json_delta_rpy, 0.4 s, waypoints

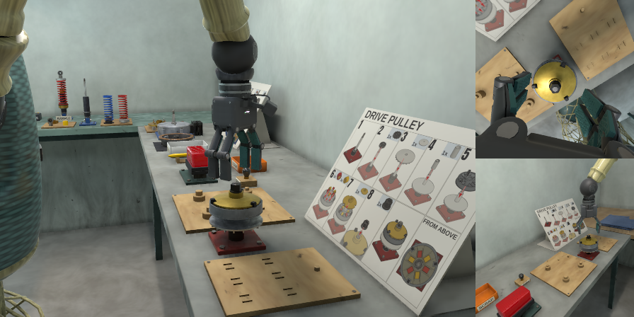R 540 -219 962, 0 -1 -100, -92 -38 0, 89. Camera 122 -948 1186, 49 84 -23, 87 -50 0

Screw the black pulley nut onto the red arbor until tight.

{"arm": {"position": {"x": 0.1, "y": -1.0, "z": 67.4}, "rotation": {"roll": 0.0, "pitch": 0.1, "yaw": 0.1}}}
